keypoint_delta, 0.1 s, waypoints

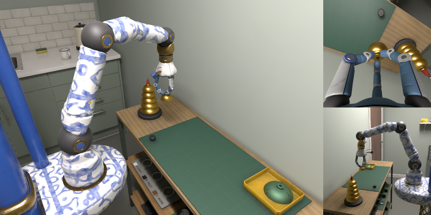R 10 482 950, 1 100 0, -43 1 90, 17, tips 0 -14 145, 15 8 145, -16 9 145. Base. Camera 706, -1 51 86, 100 3 0

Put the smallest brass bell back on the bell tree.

R470460560497500515503500485t500507496i490495495m511494495 B500500500
